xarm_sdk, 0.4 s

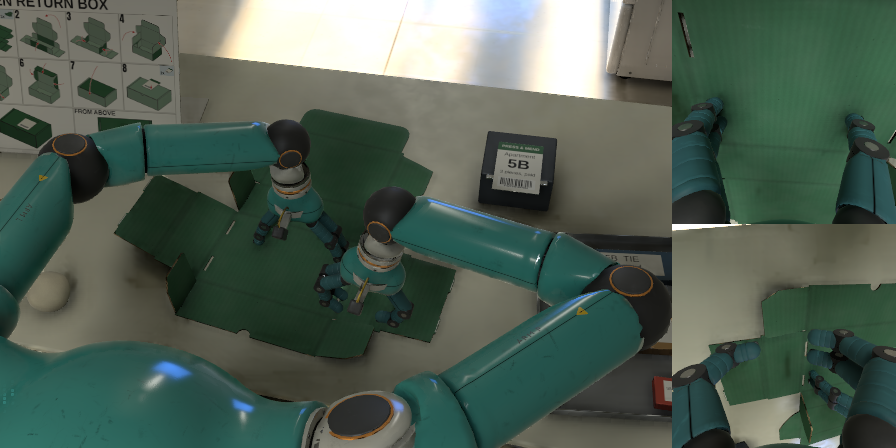R 428 -130 70, 1 22 -98, 7 97 22, 46, tips 0 -33 130, 12 31 130, -12 31 130. L 571 5 16, -1 -1 -100, 8 100 -1, 126, tips 0 78 144, 12 -74 146, -12 -74 146. Base. Camera -245 -333 1061, 63 21 -75, 25 -97 -6
right.set_servo_cartesian([428.1, -130.2, 70.4, 167.2, -0.1, 176.0])
right.set_gripper_position(311)
right.move_thumb(0.0, -32.5, 129.7)
right.move_index(11.5, 30.7, 130.3)
right.move_middle(-11.5, 30.8, 130.2)
left.set_servo_cartesian([570.6, 4.9, 15.9, -179.4, -0.4, 175.4])
left.set_gripper_position(850)
left.move_thumb(0.0, 78.5, 144.0)
left.move_index(11.5, -73.6, 146.0)
left.move_middle(-11.5, -73.6, 146.4)
base.move(0.0, 0.0, 0.0)

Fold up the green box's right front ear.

right.set_servo_cartesian([432.6, -169.3, 52.5, 167.1, -0.2, 178.4])
right.set_gripper_position(312)
right.move_index(11.5, 31.0, 130.4)
right.move_middle(-11.5, 31.1, 130.2)
left.set_servo_cartesian([569.6, -19.9, 13.1, -179.5, -0.4, 179.1])
left.set_gripper_position(808)
left.move_thumb(0.0, 71.5, 147.0)
left.move_index(11.5, -73.9, 145.9)
left.move_middle(-11.5, -73.8, 146.5)
